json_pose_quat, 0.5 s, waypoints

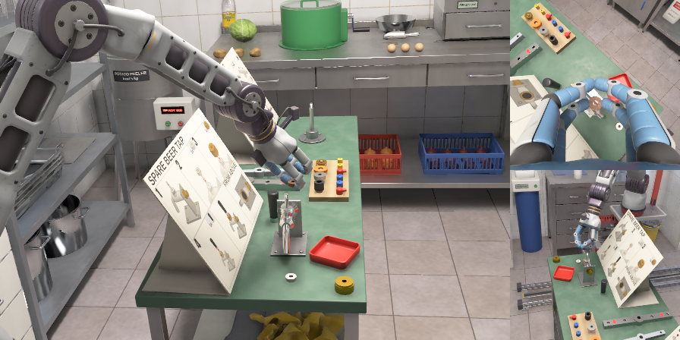R 785 -488 188, 42 -38 -82, -69 -72 -2, 0, tips 18 -7 144, 18 6 143, -18 17 146, -18 -16 147. Camera -429 -574 754, 90 13 -41, 11 -99 -7
{"arm": {"position": [0.785, -0.488, 0.188], "rotation": [0.104, 0.885, -0.360, 0.278], "gripper": 0.000, "thumb": [0.018, -0.007, 0.144], "index": [0.018, 0.006, 0.143], "middle": [-0.018, 0.017, 0.146], "ring": [-0.018, -0.016, 0.147]}}

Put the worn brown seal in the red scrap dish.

{"arm": {"position": [0.761, -0.572, 0.117], "rotation": [0.118, 0.873, -0.389, 0.271], "gripper": 0.005, "thumb": [0.018, -0.011, 0.145], "index": [0.018, 0.011, 0.144], "middle": [-0.018, 0.012, 0.144], "ring": [-0.018, -0.010, 0.145]}}
